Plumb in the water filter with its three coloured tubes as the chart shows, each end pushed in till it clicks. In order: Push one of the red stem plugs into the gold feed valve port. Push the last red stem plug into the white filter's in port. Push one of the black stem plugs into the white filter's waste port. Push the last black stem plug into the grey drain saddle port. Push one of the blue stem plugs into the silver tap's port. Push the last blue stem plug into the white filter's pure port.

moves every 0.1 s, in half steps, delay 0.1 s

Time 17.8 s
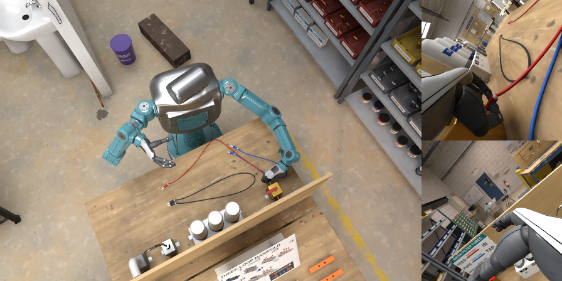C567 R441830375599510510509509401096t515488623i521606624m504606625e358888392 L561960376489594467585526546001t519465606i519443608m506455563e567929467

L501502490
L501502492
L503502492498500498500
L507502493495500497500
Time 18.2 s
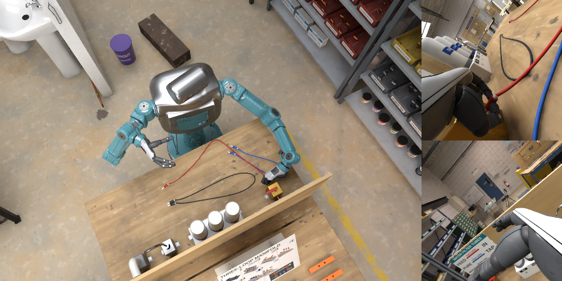C567 R441830375599510510509509401096t515488623i521606624m504606625e358888392 L561960374489594467585526546001t519465606i519443608m506455563e566928464

L507502495494498497500
L506502497
hold
hold
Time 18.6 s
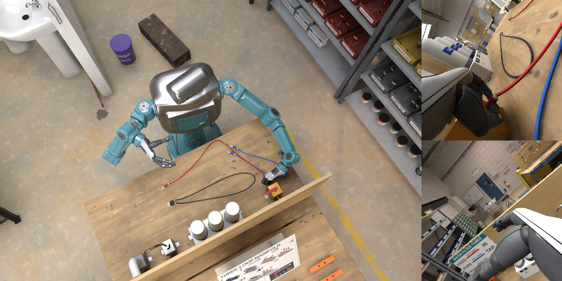C567 R441830375599510510509509401096t515488623i521606624m504606625e358888392 L562961373491593464585526546001t519465606i519443608m506455563e566929465

L505502495489506495500t502483490i503516490
L509502493481510491500
L511502490482508490500
L511500490489506493500
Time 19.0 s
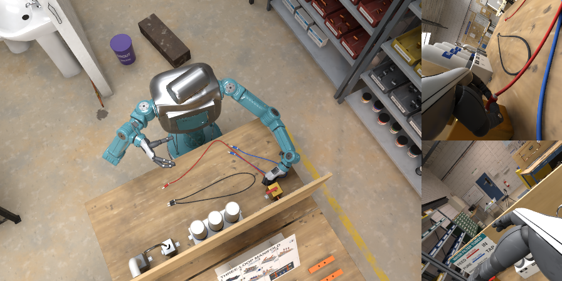C567 R441830375599510510509509401096t515488623i521606624m504606625e358888392 L563961372493590456588526539001t519465606i519443608m506455563e566930465

L512500488
L514500486
L516500484
L516500484
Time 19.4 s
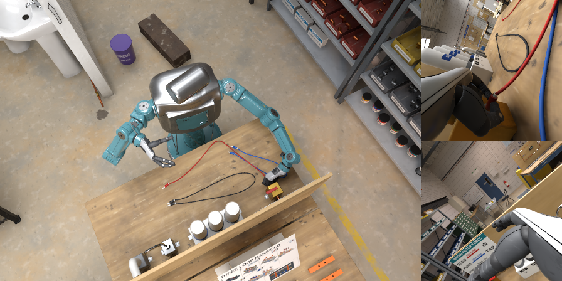C567 R441830376599510510509509401096t515488623i521606624m504606625e358888392 L564961370494588454590526536001t521465605i519443607m506455563e565930464

hold
hold
hold
L506500497t498485492
L500500502
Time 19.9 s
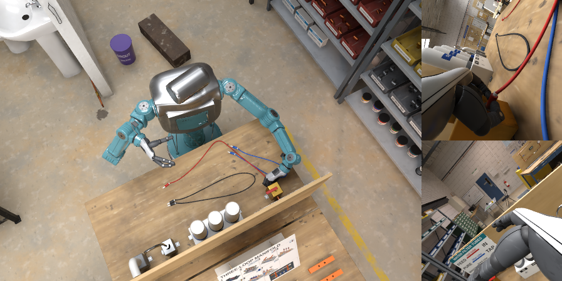C567 R441830376599510510509509401096t515488623i521606624m504606625e358888392 L564961370494588454590525536000t522464605i518443607m506455563e565929462

L497500505
L497500506
L497500506
hold
